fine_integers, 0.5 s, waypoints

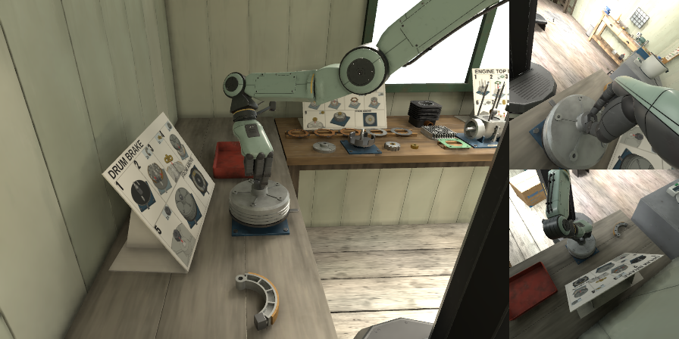R 487 -328 132, 1 0 -100, -3 100 0, 9, tips 19 37 148, 21 76 150, 8 54 76, -14 51 68. Camera 729 440 575, -25 -85 -45, -96 29 0
48661,-32781,13230,-494,31334,-21,874,1940,3697,14808,2070,7573,15000,810,5389,7590,-1370,5138,6755

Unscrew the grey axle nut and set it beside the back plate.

48697,-32812,13249,-11120,29381,0,0,2545,7989,12819,2894,3316,12808,805,5312,7657,-1366,5098,6778
